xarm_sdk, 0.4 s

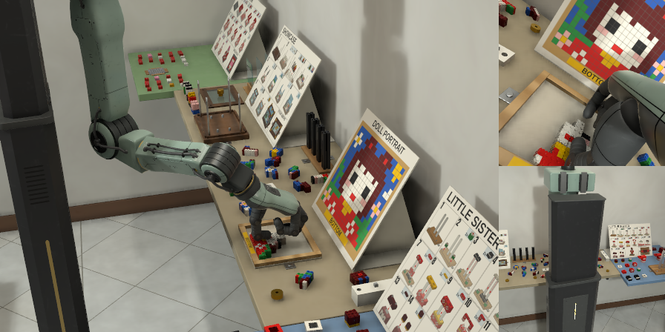R 401 -256 24, 3 4 -100, 100 -9 3, 20, tips 22 29 129, 23 84 130, 8 53 88, -13 48 78. Base. Camera -58 -1732 940, 23 87 -43, 96 -28 -5
arm.set_servo_cartesian([401.0, -255.5, 23.6, 178.4, -2.3, 84.8])
arm.set_gripper_position(151)
arm.move_thumb(22.2, 28.6, 128.8)
arm.move_index(22.5, 83.8, 130.3)
arm.move_middle(8.3, 52.6, 87.7)
arm.move_ring(-13.4, 48.1, 78.4)
base.move(0.0, 0.0, 0.0)

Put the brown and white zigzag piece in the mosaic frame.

arm.set_servo_cartesian([409.4, -220.8, 31.4, 178.4, -2.3, 88.5])
arm.set_gripper_position(148)
arm.move_thumb(22.3, 28.3, 128.9)
arm.move_index(22.6, 83.1, 130.7)
arm.move_middle(8.3, 52.9, 89.0)
arm.move_ring(-13.4, 48.7, 79.7)
base.move(0.1, 0.0, 0.0)
